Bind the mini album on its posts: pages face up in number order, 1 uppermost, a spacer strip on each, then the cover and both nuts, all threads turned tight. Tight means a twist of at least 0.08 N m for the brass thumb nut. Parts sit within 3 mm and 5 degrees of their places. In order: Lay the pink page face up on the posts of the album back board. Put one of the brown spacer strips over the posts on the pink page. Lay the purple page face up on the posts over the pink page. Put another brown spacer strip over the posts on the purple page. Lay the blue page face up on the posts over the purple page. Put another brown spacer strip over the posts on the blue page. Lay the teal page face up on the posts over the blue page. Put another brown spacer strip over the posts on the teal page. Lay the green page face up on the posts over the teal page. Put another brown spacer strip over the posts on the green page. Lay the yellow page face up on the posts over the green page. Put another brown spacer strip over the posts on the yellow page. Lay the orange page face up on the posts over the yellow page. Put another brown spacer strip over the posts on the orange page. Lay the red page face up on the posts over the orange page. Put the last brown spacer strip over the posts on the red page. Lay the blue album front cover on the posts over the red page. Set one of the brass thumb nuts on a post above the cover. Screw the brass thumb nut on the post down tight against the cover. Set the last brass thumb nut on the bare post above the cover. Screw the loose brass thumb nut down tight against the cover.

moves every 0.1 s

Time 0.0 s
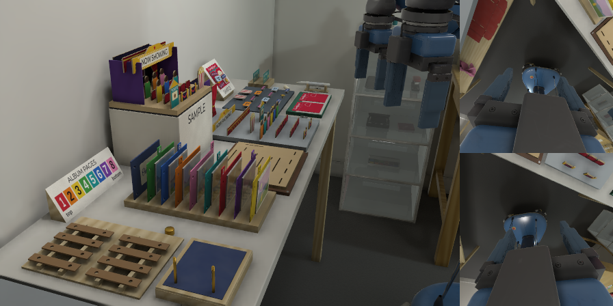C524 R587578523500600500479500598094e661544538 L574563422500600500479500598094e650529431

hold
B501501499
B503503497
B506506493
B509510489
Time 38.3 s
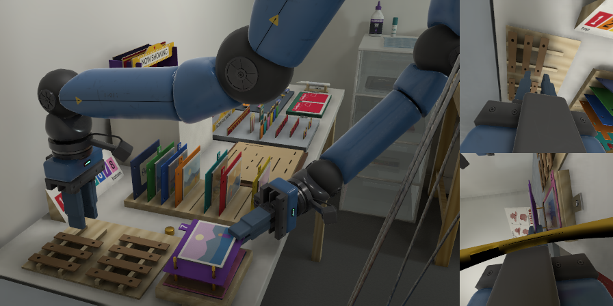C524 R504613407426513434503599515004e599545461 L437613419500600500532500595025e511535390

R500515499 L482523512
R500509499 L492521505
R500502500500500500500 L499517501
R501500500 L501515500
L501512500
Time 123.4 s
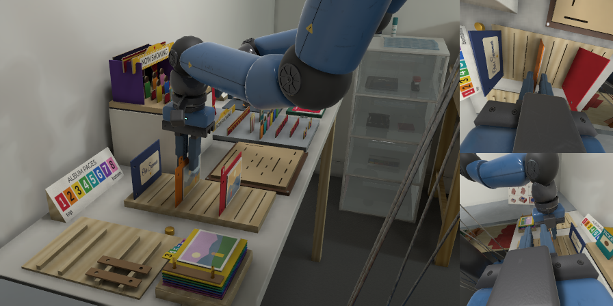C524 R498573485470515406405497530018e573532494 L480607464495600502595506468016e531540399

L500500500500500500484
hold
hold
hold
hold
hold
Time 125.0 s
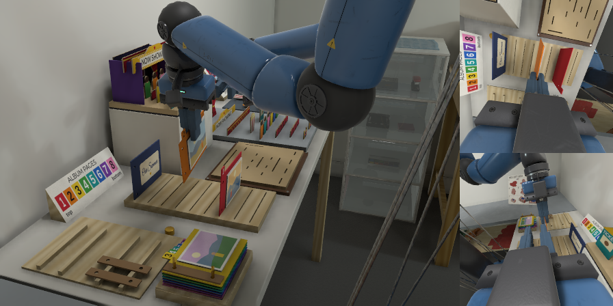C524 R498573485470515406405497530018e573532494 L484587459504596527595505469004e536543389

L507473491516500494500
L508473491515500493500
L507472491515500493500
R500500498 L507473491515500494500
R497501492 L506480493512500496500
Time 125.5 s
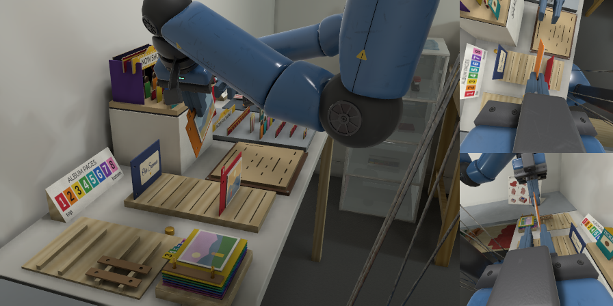C524 R498573484470515406405497530018e573532494 L488572454514583554596503471004e542545380

R494502484 L503487496507500497500
R492503478 L501493498503500498500
R492504475
R493504477 L500500500
R494502482
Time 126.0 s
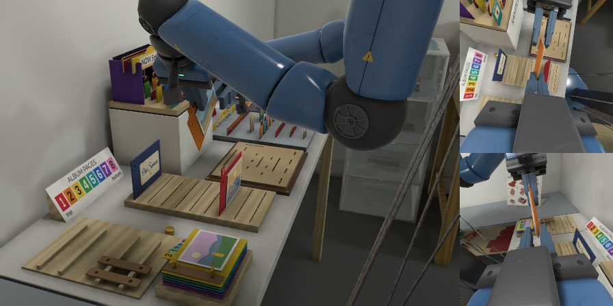C524 R494575472470515406405497530018e573534488 L488569453516580557596502471004e543545379

R497501490
hold
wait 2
R500500500500500500482
hold
hold
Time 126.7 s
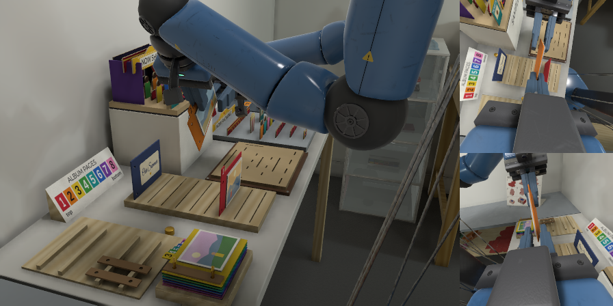C524 R493575470470515406405497530018e573534487 L488570453516581557596502471004e543545379

hold
hold
hold
hold
hold
L500500500501500501514
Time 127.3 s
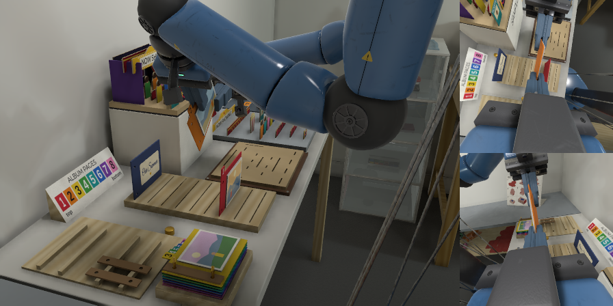C524 R493575470470515406404497529004e573534487 L488570454516580557595502470004e543545379

hold
hold
hold
L499495497
L498488491
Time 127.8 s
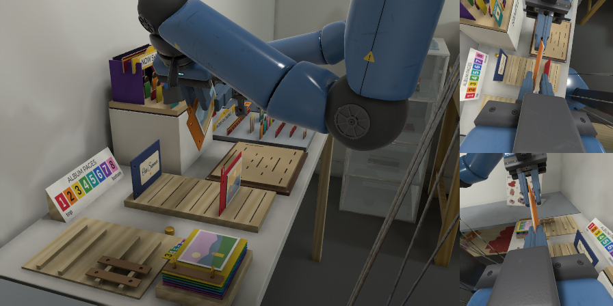C524 R493575470470515406405497530004e573534487 L488568452515580558595503470018e544545379

L494486481499497499507
L490491470497493498500
R502500497499500498500 L487501463495489497500
R504500492497502496500 L486513461494486496500
R507500485495504493500 L486521460493484496500
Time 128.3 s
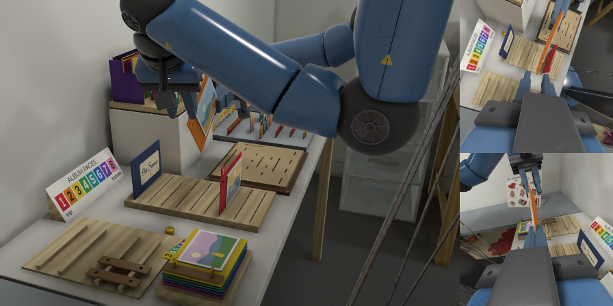C524 R494575468469513406405503532004e575535486 L482569434509584554599496489025e546546376

R511501479492506489500 L486523460493483497500
R513501475491507486500 L486523461492483497500
R514501473490507486500 L486523461492483496500
R513502474490507486500 L487522463493483496500
R513502474490507486500 L489520467493484497500
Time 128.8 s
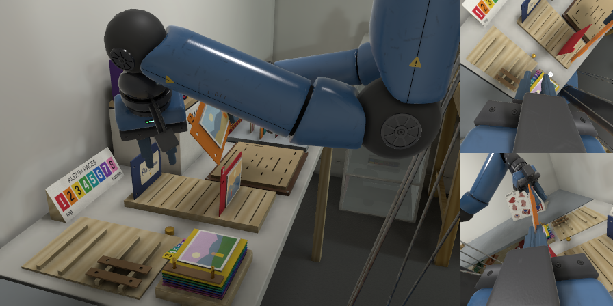C524 R502576454459507409415533541004e590543474 L474581413500590544597489522025e551546374

R513502474490506486500 L492517471492484497500
R513502474490506486500 L494514475492483496500
R513502475490507486500 L497513478493483496500
R513503475491507486500 L499512481493484497500
R513503474491507486500 L500510484493484497500
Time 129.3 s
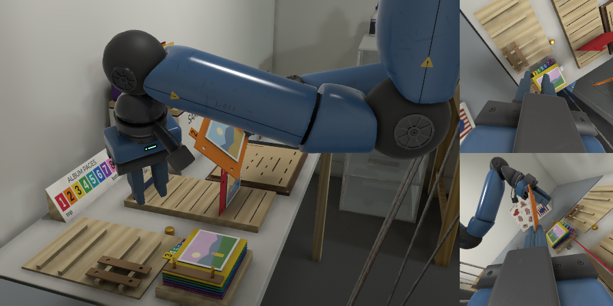C524 R509578440449504414434562542004e607546465 L472589400495595530584488553025e554546374

R513503474490507486500 L501508486493483496500
R512504475490507486500 L502507488493483496500
R510506476490507486500 L503506490493484496500
R508509477491507486500 L504506491493484496500
R506511477491507486500 L505506492492483496500
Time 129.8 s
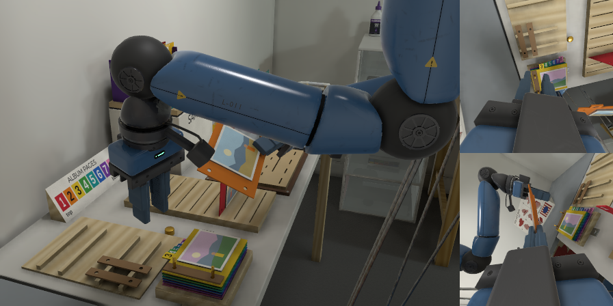C524 R514581426439505421460585536004e621545462 L474593394495599515562491578025e555546373

R503514478490507486500 L505505492492483496500
R500518479490507485500 L505505492493484497500
R495523481491506485500 L505505492494485497500
R490529483491506486500 L505505493494485496500
R486532484491507487500 L504504495495488497500
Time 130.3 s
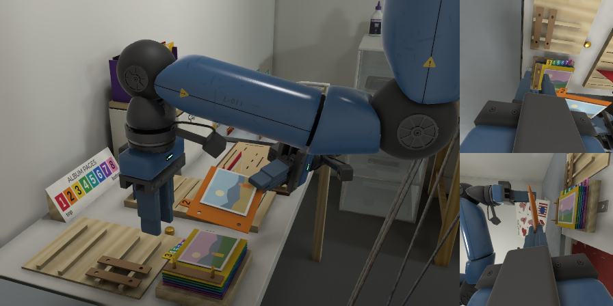C524 R512594415431509428490597522004e620545465 L477595390499600502535499594025e555546373

R485532486492506487500 L502502497498494499500
R489525489494504490500 L501500499499498500500
R494514494497503494500 L500500500
R498505498
hold
